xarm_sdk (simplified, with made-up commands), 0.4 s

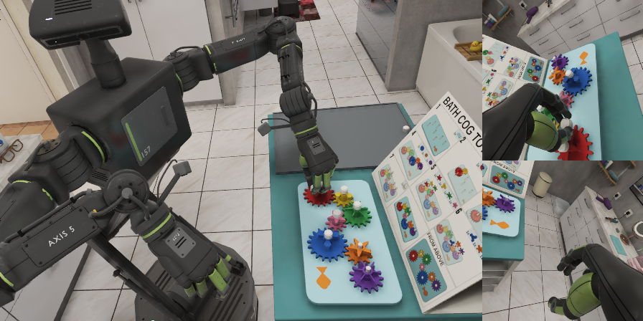R 411 -267 181, -1 0 -100, 99 -13 -1, 45, tips 15 17 124, 24 76 125, 7 77 125, -10 40 66, -22 39 59. L 483 113 91, -1 1 -100, -81 59 1, 11, tips 15 -33 124, 24 -58 125, 6 -59 125, -10 -41 57, -22 -41 51. Base. Camera 685 -500 738, -43 64 -64, 88 46 -12
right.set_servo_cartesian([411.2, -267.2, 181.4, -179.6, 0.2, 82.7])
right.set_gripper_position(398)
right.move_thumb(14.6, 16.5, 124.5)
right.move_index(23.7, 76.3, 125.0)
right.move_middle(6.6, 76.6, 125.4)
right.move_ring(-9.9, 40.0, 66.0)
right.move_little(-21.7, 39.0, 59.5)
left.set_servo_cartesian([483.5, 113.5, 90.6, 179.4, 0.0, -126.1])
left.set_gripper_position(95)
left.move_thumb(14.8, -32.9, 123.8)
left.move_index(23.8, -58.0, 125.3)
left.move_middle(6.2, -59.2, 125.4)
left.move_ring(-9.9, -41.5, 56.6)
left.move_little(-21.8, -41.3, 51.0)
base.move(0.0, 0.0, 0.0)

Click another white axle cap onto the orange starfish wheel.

right.set_servo_cartesian([411.1, -267.7, 181.4, -179.7, 0.1, 82.7])
right.set_gripper_position(401)
right.move_thumb(14.7, 16.0, 123.9)
right.move_index(23.7, 76.7, 125.4)
right.move_middle(6.6, 77.4, 125.4)
right.move_ring(-10.0, 40.0, 65.9)
right.move_little(-21.5, 38.9, 59.4)
left.set_servo_cartesian([567.0, 52.7, 104.4, 179.5, 0.1, -119.2])
left.set_gripper_position(0)
left.move_thumb(15.3, -46.8, 119.1)
left.move_index(22.5, -52.1, 122.6)
left.move_middle(5.4, -52.1, 121.7)
left.move_ring(-9.9, -42.2, 56.0)
left.move_little(-21.3, -41.1, 51.0)
base.move(0.0, 0.1, 0.0)
